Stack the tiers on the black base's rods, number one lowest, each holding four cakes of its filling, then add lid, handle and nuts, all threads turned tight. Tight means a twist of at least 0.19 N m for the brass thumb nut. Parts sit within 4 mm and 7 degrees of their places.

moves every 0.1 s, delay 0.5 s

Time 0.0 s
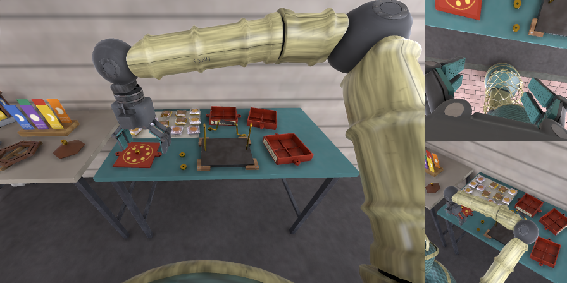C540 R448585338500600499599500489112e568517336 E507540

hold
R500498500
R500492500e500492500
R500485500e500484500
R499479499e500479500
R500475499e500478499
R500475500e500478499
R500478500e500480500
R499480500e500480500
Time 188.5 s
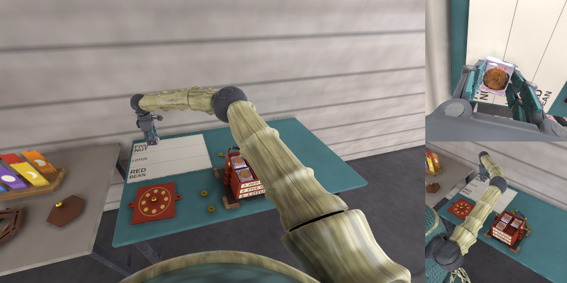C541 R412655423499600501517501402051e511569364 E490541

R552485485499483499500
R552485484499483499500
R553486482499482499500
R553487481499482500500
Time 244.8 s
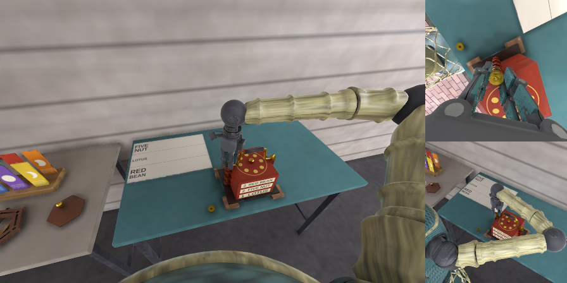C541 R514632360500600500556500583026e632557340 E490541

R500500500501549500500e499497500
R500500500500549501500
R500500500500550501500
R500499500500550500500e500495499
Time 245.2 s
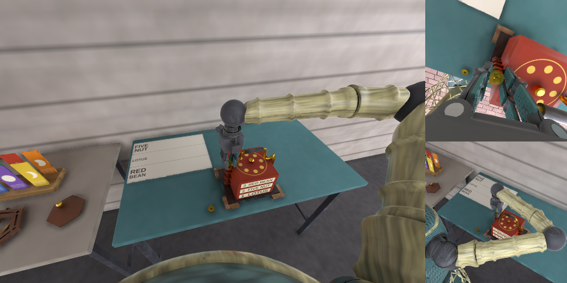C541 R514632360500600500597500523025e631554340 E490541

R499499500500550500500
R499499500501550500500
R499499500501550500500e499497500
R499499500500550501500
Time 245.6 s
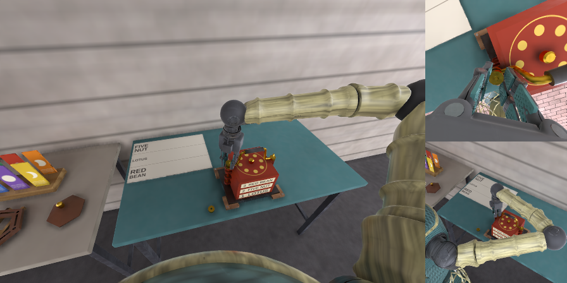C541 R514632360500600500587500450025e631553340 E490541

R500499500500550501500
R500499500501550500500
R499499499501550500500
R499499499501545500510e499495499
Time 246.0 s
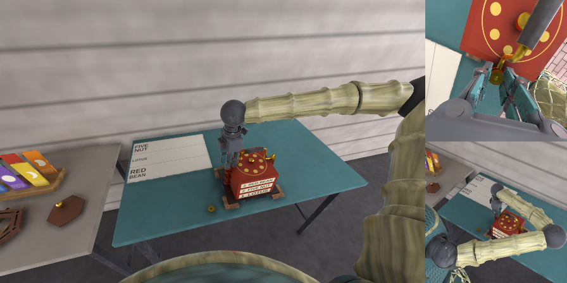C541 R514632360500600500528500404025e630550339 E490541

R499499500500526500506
R499499500500508500500
hold
R500499499501498500500
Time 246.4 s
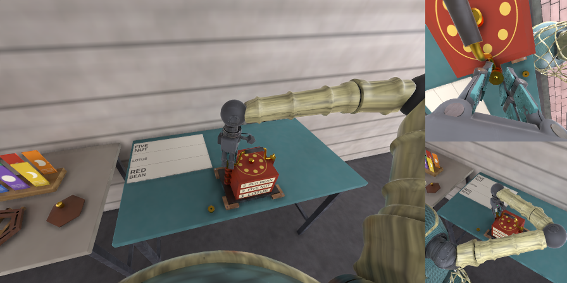C541 R514632360500600500454500411025e630548339 E490541

R500492499500491500500
R500486500500481500500
R500489500500466500500
R500496500500454499500e502505501
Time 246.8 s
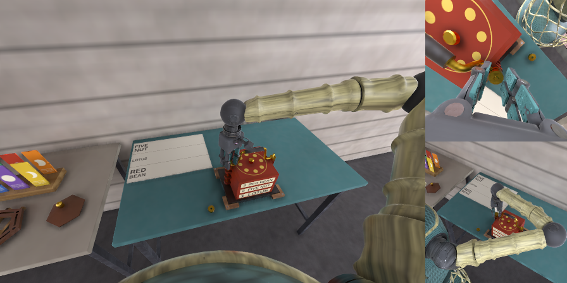C541 R514631360500600500422500438032e630547339 E490541

R499500500500450499500e501509503
R499501500500449500500
R500501499500448500500
R500499500500448499500e502505501
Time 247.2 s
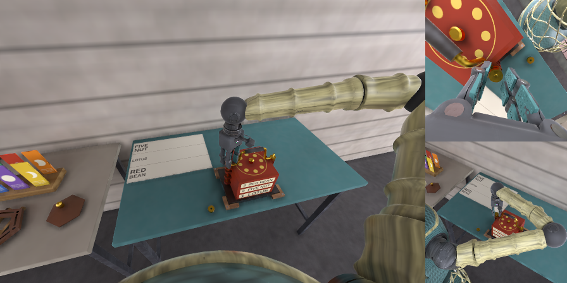C541 R514628360500600500431500427032e630546338 E490541

R500499500500449499500
R499500500500449499500e501508502
R499501500500449500500
R500500500500449500500
